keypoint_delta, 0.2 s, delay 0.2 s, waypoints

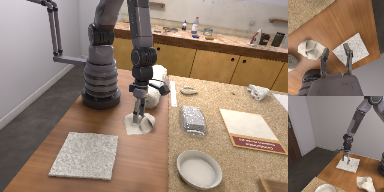R 27 388 515, 3 99 -11, -36 -10 -93, 44. Camera 567, 6 52 85, 99 -11 0

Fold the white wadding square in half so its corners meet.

R464558504533493456496504521
